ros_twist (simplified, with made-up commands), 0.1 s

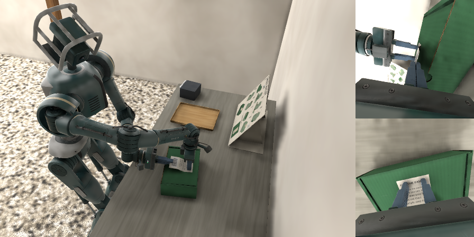R 577 -115 92, 1 1 -100, 1 -100 -1, 30. L 484 -113 98, 99 2 -11, -11 1 -99, 0. Base. Camera 623 -1091 1136, -9 78 -62, 99 13 2

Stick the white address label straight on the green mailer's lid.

right_twist: {linear: {x: 0.000, y: 0.001, z: 0.008}, angular: {x: 0.00, y: 0.00, z: 0.00}}
right_gripper: {position: 0.030}
left_twist: {linear: {x: 0.000, y: 0.000, z: 0.010}, angular: {x: 0.00, y: 0.00, z: 0.00}}
left_gripper: {position: 0.012}
cmd_vel: {linear: {x: 0.000, y: 0.000}, angular: {z: 0.00}}
